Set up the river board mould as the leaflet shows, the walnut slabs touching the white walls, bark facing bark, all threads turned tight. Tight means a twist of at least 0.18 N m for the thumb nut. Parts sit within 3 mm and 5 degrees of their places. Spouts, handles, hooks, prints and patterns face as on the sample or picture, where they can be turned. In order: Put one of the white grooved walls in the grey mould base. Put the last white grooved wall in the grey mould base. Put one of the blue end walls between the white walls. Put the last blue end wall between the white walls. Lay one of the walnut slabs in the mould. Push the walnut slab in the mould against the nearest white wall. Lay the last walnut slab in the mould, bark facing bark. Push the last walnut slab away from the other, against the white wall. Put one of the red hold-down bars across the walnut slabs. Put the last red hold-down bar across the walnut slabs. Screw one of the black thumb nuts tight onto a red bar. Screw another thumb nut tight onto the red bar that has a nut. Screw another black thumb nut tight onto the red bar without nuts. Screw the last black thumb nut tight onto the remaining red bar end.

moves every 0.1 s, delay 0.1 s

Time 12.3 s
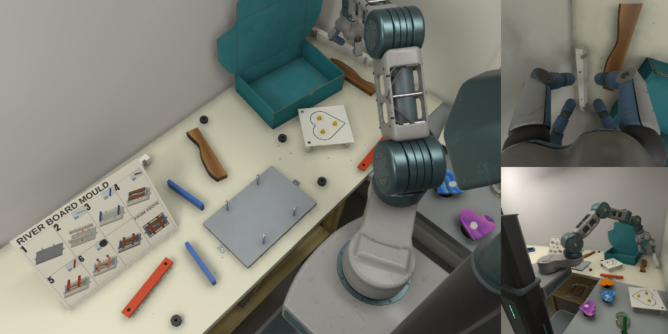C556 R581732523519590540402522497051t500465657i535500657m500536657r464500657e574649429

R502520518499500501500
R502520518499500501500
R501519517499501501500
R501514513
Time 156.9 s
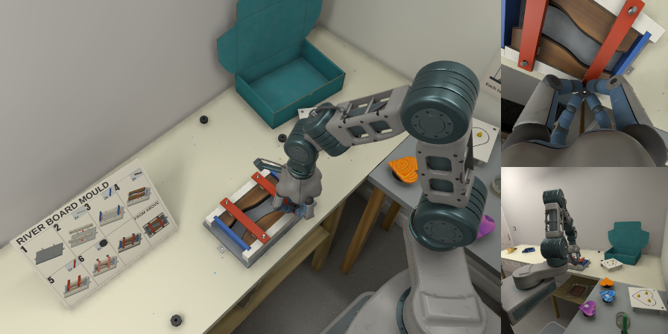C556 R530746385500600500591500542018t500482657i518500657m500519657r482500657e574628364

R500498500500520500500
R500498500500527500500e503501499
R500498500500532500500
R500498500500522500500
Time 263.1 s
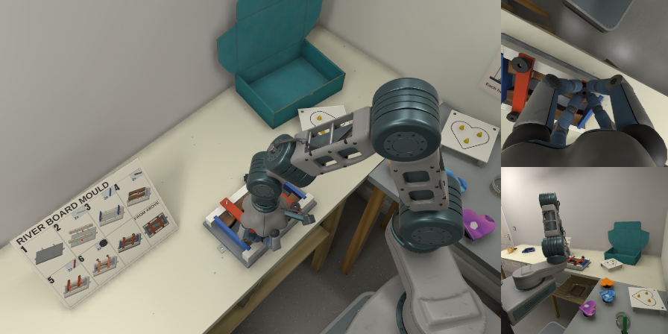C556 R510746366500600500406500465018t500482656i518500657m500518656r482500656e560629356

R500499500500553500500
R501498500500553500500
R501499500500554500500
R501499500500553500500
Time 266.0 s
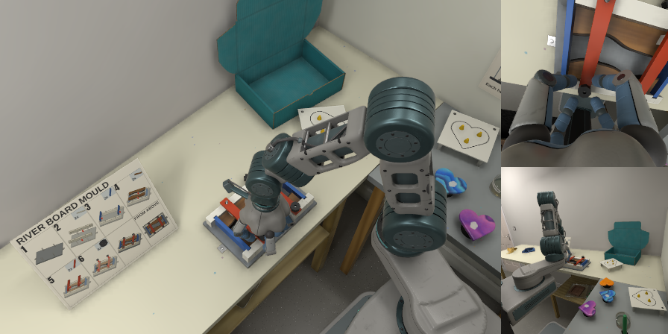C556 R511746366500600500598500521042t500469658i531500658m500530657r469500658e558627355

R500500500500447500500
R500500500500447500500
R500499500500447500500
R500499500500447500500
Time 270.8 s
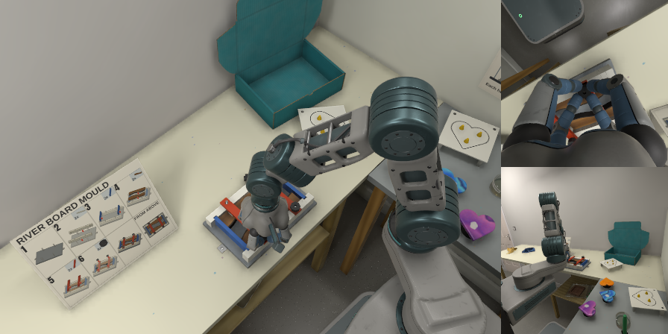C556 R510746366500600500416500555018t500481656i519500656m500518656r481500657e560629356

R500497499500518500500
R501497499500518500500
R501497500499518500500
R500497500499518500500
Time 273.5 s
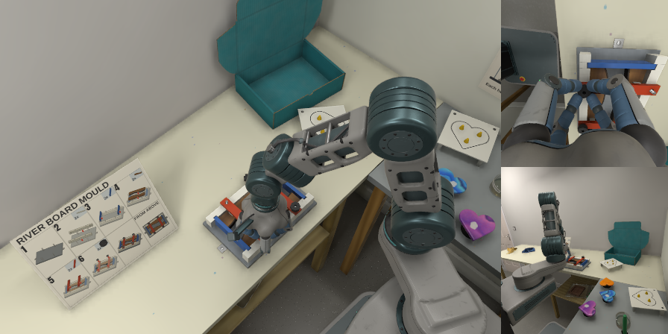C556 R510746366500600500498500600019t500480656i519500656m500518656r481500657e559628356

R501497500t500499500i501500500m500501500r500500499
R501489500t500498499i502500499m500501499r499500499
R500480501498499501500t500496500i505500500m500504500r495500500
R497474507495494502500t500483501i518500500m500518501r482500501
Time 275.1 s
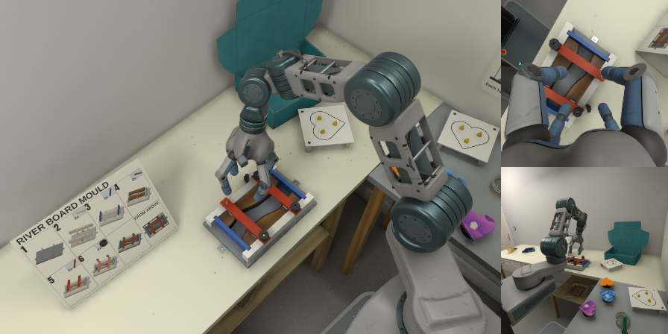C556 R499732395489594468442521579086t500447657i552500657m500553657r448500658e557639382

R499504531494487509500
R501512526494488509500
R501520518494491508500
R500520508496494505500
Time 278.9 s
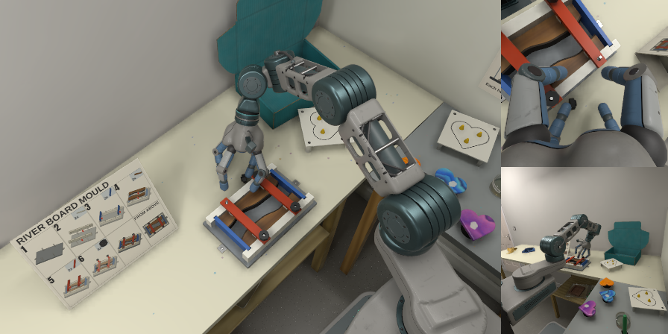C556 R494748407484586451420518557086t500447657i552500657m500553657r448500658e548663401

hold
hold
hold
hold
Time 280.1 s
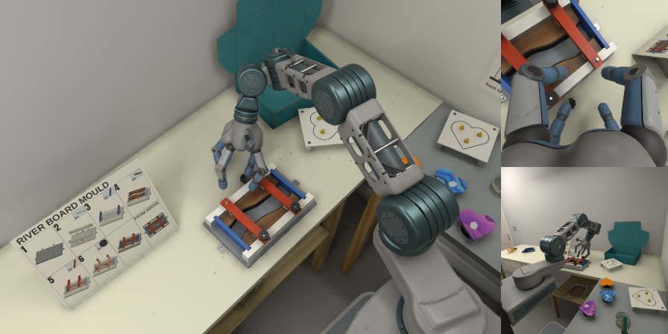C556 R493746406484586451420518557086t500447657i552500657m500553657r448500658e548662400

R493501499
R496501500
R498502500
R499502500
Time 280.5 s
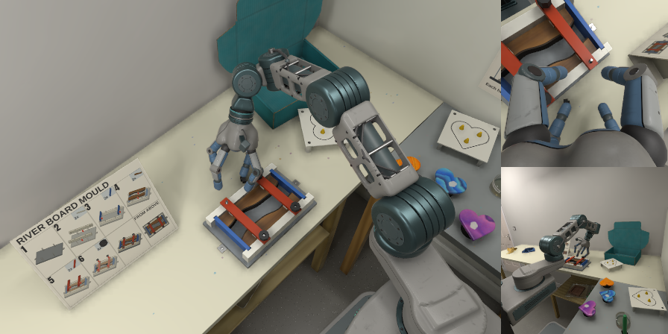C556 R490746406484586451420518557086t500447657i552500657m500553657r448500658e545664400

hold
Rr498500500
hold
hold
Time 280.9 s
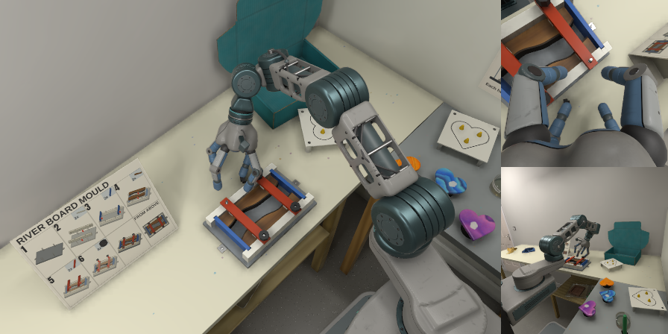C556 R490746406484586451420518557086t500447657i552500657m500553657r449500657e545664400

R499501499r497500500
R497501499
R496501499
R495501499r497500500
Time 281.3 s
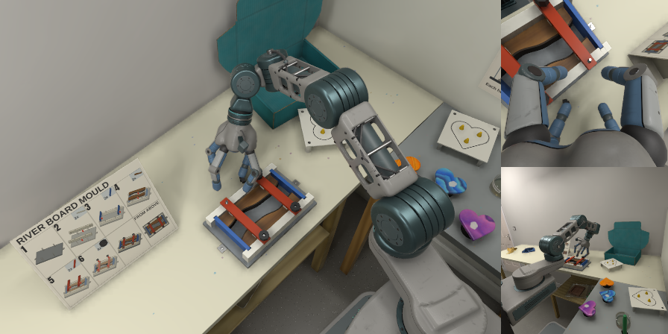C556 R489746406484586451420518557086t500447657i552500657m500553657r449500657e544664400

R495500499
R495500499r496500500
R495500499
R495500499r497500501
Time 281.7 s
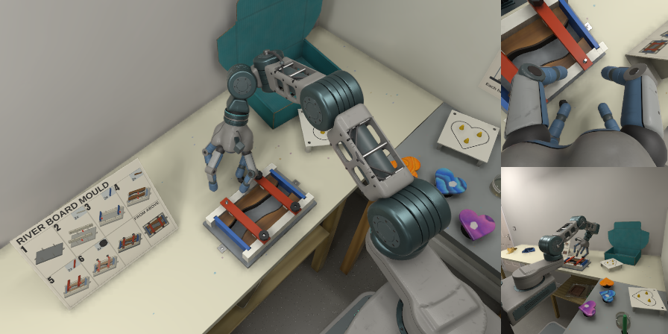C556 R487746405484586451420518557086t500447657i552500657m500553657r447500657e543666399

R497500500
Rr499500501
hold
Rr501500500
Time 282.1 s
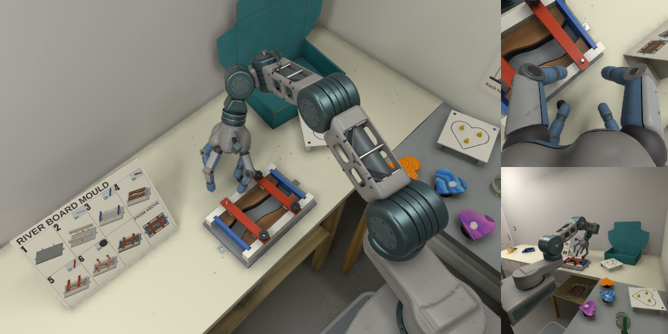C556 R486746405484586451420518557086t500447657i552500657m500553657r446500658e541667399

hold
R499500500
R498500500r501500500
R496499499
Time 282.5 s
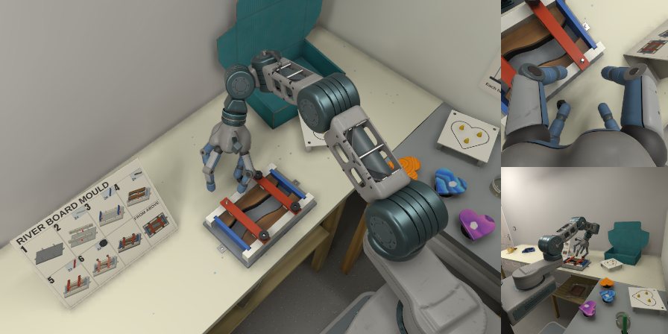C556 R486746405484586451420518557086t500447657i552500657m500553657r446500658e541667399

R496498499
R497496502502498500500
R497494507506495501500
R498493510510491502500
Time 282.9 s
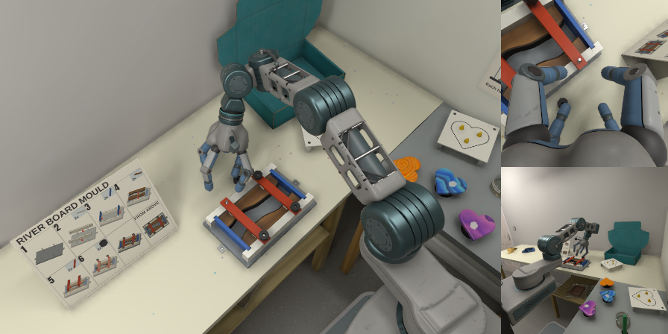C556 R484745405485586452419517556086t500447657i552500657m500553657r447500658e539669399

R500492513512488502500
R501493515513487502500
R500496514513487501500
R503498513513487500500
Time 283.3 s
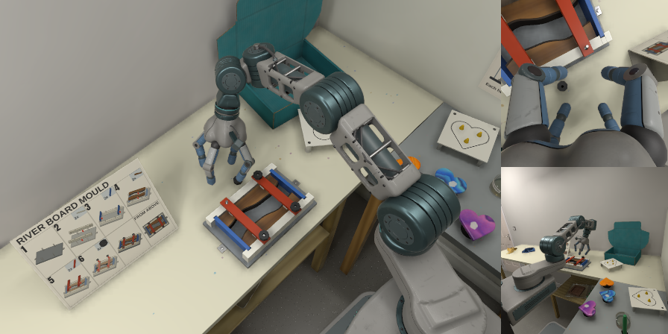C556 R484743411489593466409505542086t500447657i552500657m500553657r447500658e542665397

R505500512513486500500e512508492
R506503511512486500500e514514491
R507505510512486499500e512524491
R509509508512486498500
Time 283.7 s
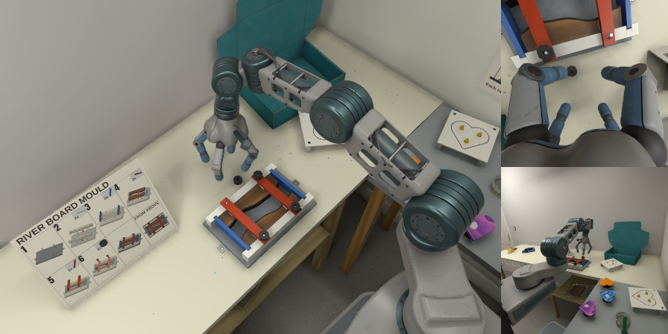C556 R486743417494598482403499523086t500447657i552500657m500553657r447500658e547669395

R511513506512486498500
R512514504510488498500
R510513503508490498500
R507509501505493498500
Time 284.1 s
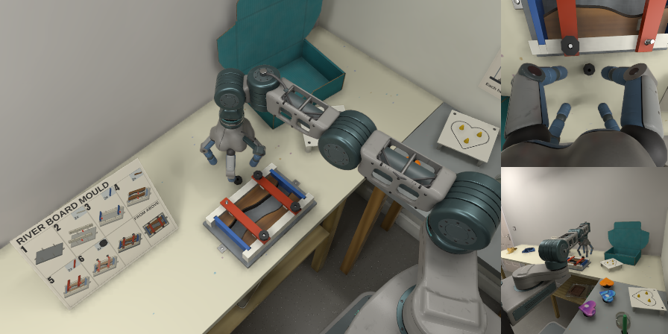C556 R491749420499600497400499504086t500447657i552500657m500553657r447500658e553686391

R503505500503497499500
R501501500
hold
hold
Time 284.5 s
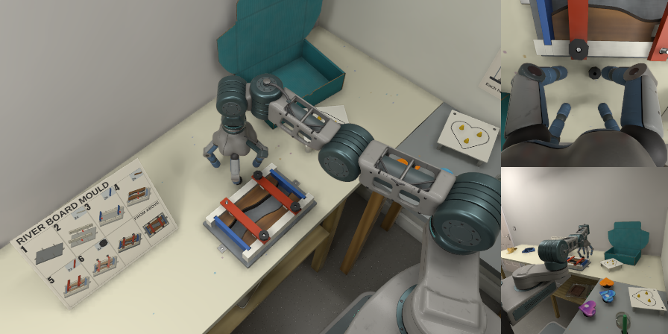C556 R493751421500600501400500499086t500447657i552500657m500553657r447500658e554695389

R501503499499500500500
R502506497
R502509497e504505490
R502510498e504505482
R503510498e501504485
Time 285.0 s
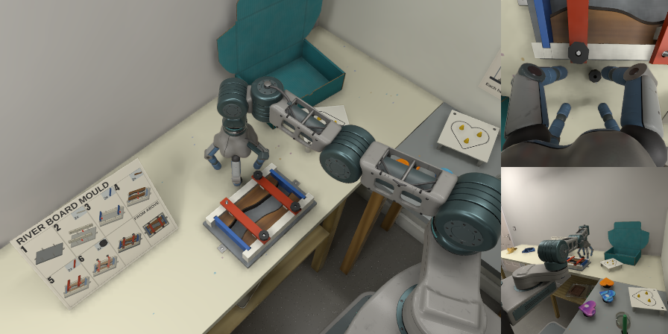C556 R493752420500600500400500499086t500447657i552500657m500553657r447500658e555696388

R502509499t500506500i494500500m500494500r506500499e501506491
R500505501t500512500i488500500m500488500r512500499e499507496
R499504501t500512500i488500500m500488500r512500500e499504499
Rt500512500i488500500m500488500r512500500e499501500
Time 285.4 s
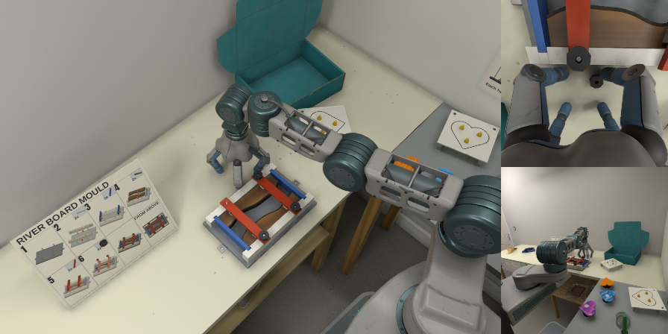C556 R494757420500600500400500499076t500453657i547500657m500548658r452500657e556697383

Rt500512500i488500500m500488500r512500500
Rt500507500i493500500m500492500r508500500
Rt500504499i494500498m500493498r507500498
Rt500509497i486500495m500486495r514500495
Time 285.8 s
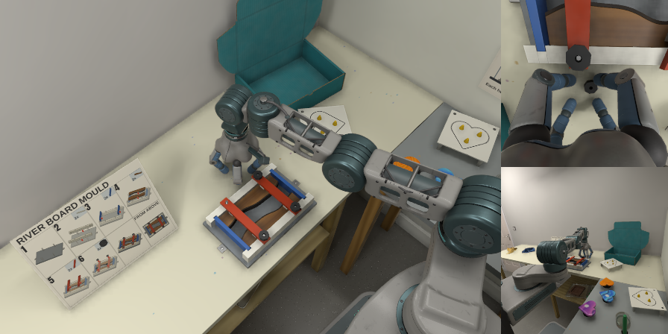C556 R494757420500600500400500499047t500468657i534500657m500534658r466500657e556697383

Rt500502500i497500500m500497500r504500500
Rt500502500i497500500m500496500r503500500
Rt500498502i504500503m500504503r496500503
Rt500503499i496500499m500496499r504500499
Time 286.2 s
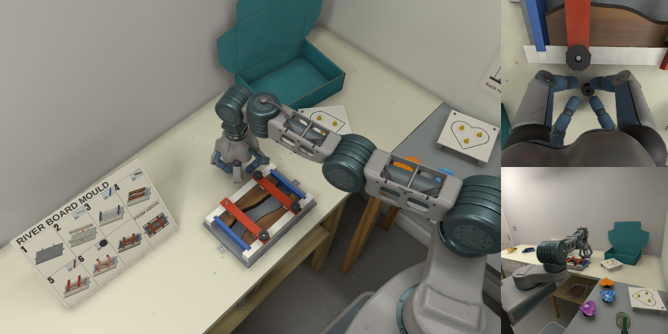C556 R494757420500600500400500499036t500472656i527500656m500527656r473500656e556697383

Rt500499501i502500501m500502501r498500501
Rm500502501
hold
hold
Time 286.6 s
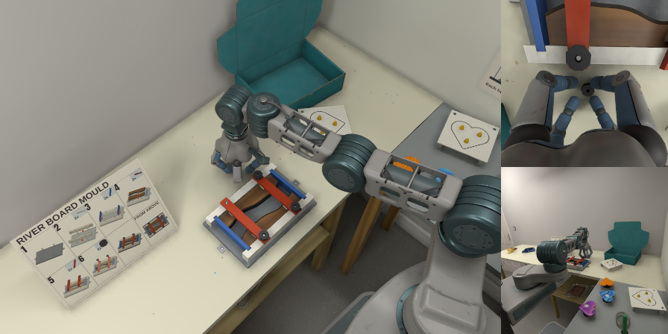C556 R494757420500600500400500499037t500472657i528500657m500527657r472500657e556697383

hold
hold
R499501497500493500500t500502499i498500499m500497499r502500499
R498502495500486500500t500506498i492500498m500491497r508500498
R498502496500486500500t500511500i491500501m500489500r510500501
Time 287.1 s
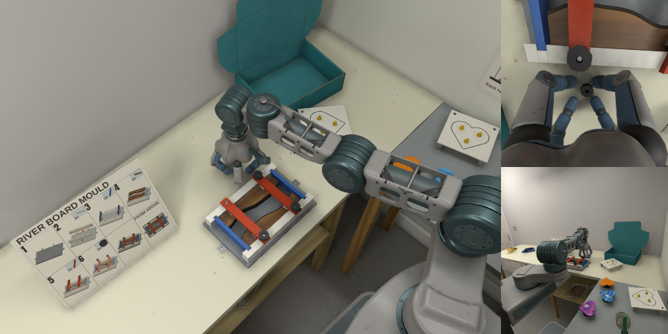C556 R493757419500600500400500492037t500472657i528500657m500528657r472500657e556697383

R499502499501489500500t500510501i491500501m500491501r509500501
R500502500500493500500t500501500i498500500m500498500r502500500
Rt500505497i490500495m500490495r510500495e500473497
R500501500t500510493i483500490m500482489r517500490
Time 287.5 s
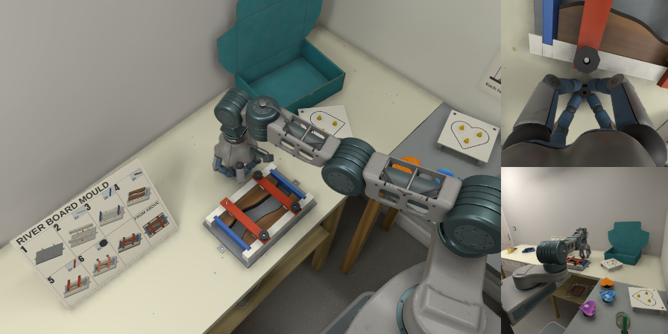C556 R493758418500600500402500478021t500479657i521500657m500520657r480500657e555699382

Rt500512494i483500491m500482490r517500491e500474497
Re500474497
R500500500t500510495e501474497
Rr515500492
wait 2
R500490499500498500500
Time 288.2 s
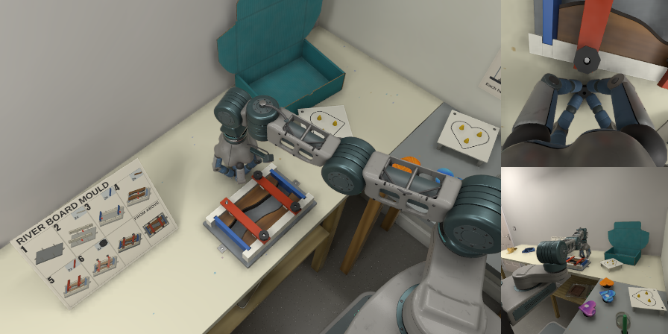C556 R493758419500600500402500478018t500481656i519500656m500518656r482500656e555698383

R499479498500496500500
R498472493501491500500
R497472487500486500500
R496476481500483500500
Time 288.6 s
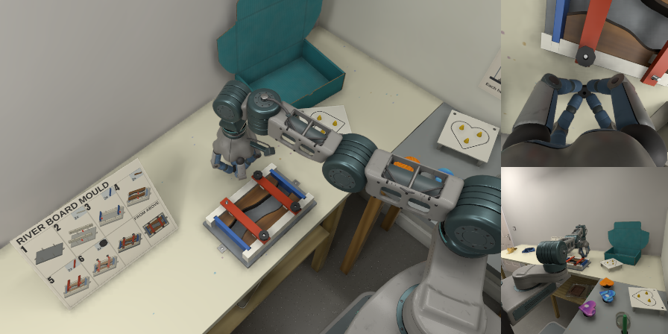C556 R493751417500600500404500472018t500481656i519500656m500518656r482500656e555695382

R495482477500482500500
R494490474500482500500
R493493473500482500500
R493495472500482500500
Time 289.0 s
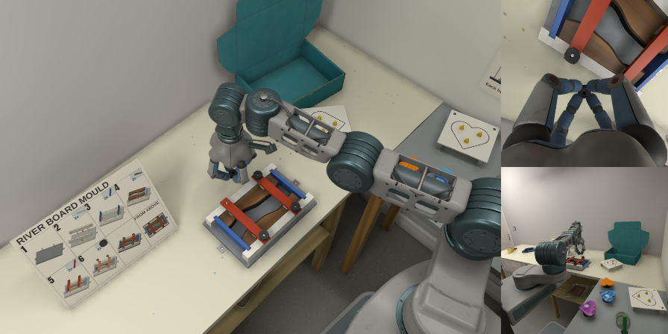C556 R491742406499600501416500445018t500481656i519500656m500518656r482500656e556688378

R493495472500482500500
R493496471499483499500
R493497472499485499500
R495502479500490500500
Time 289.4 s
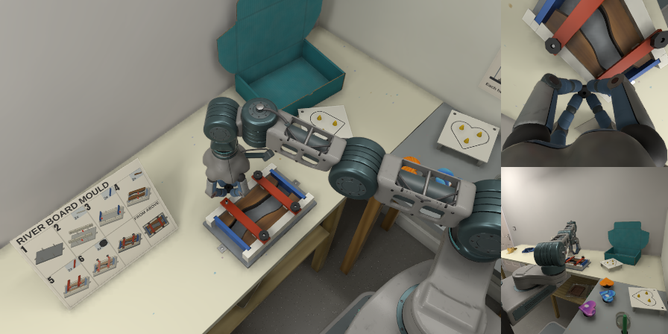C556 R488740394500600500433500425018t500481656i519500656m500518656r482500656e556686373

R498505489500491500500
R499505496500477500500
R499503499499461500500e501500492
R500500500499453500500
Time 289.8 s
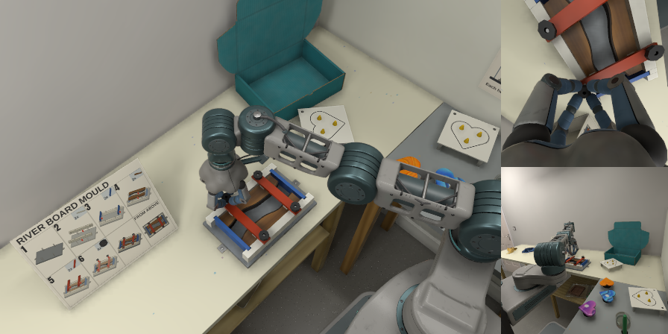C556 R487742389500600501457501410018t500481656i519500656m500518656r482500656e555687370

R501498500500449500500
R501500502500449500500
R500501500500450500500e501501494
R501500499500451500500
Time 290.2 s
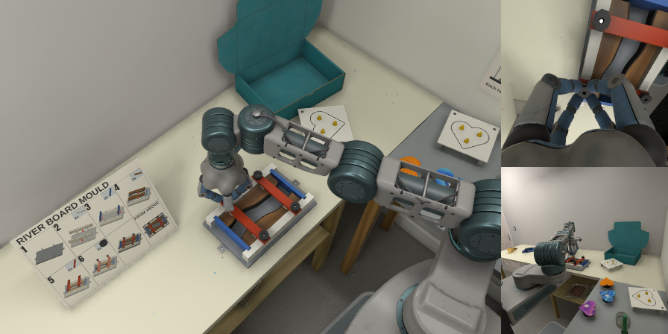C556 R487742390500600500520500402018t500481656i519500656m500518656r482500656e555686371

R501499499500453500500
R500500502500471500500
R500500500500490500500
Ri485499492m500482490r515499492
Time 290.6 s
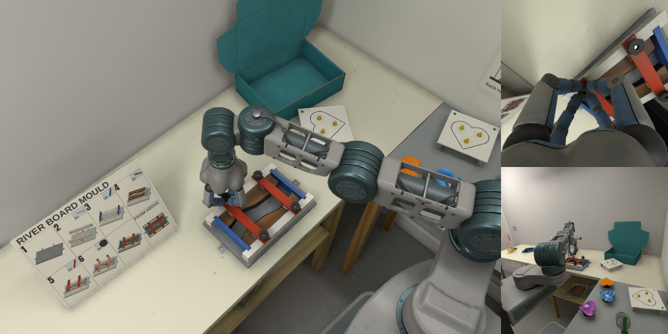C556 R487742390500600500572500431018t500481656i519500656m500518656r482500656e555686370

R500500500
Rt500512494i481499490m500479488r518499490
R500501500t500515492i477499487m500475485r522499487
R500502500i477499486m500474484r522499487
